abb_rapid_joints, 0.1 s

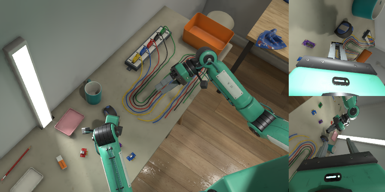R joints 40 8 -34 93 -103 85 40, 574 76 302, -13 82 -56, -13 55 83, 64. L joints 2 9 5 109 30 -80 -119, 567 262 96, 51 -33 -80, 70 -38 60, 12. Torso joints 798. Camera 74 443 1219, 45 -27 -85, -32 -94 13
T_ROB_R: MoveAbsJ [40.3,8.3,-33.5,92.5,-103.2,85.3,39.6], vmax, fine, tool0;
T_ROB_R: g_MoveTo 63.8;
T_ROB_L: MoveAbsJ [2.5,8.9,5.0,108.8,29.8,-80.3,-118.8], vmax, fine, tool0;
T_ROB_L: g_MoveTo 11.9;
Set_torso [798.3];

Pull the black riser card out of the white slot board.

T_ROB_R: MoveAbsJ [37.3,4.8,-32.1,84.6,-101.2,82.7,45.3], vmax, fine, tool0;
T_ROB_L: MoveAbsJ [5.2,6.1,10.5,104.6,40.6,-83.4,-116.1], vmax, fine, tool0;
T_ROB_L: g_MoveTo 0.0;
